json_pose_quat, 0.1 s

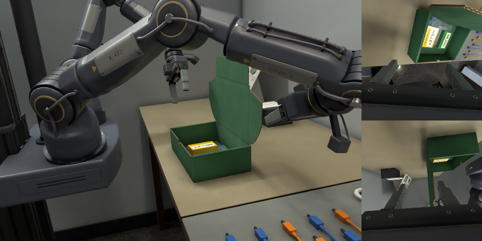R 543 -370 977, -1 87 -50, -100 0 1, 65. L 404 38 976, -6 -55 -83, 19 -82 54, 100. Base. Camera 178 -904 1173, 22 93 -29, 97 -25 -8
{"right": {"position": [0.543, -0.370, 0.977], "rotation": [0.349, -0.610, 0.615, 0.358], "gripper": 0.065}, "left": {"position": [0.404, 0.038, 0.976], "rotation": [0.286, 0.953, 0.082, -0.056], "gripper": 0.100}, "base": [0.000, 0.000, 0.000]}

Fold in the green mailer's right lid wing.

{"right": {"position": [0.579, -0.368, 0.975], "rotation": [0.353, -0.610, 0.615, 0.354]}, "left": {"position": [0.404, 0.046, 0.981], "rotation": [0.302, 0.931, 0.174, -0.106]}}
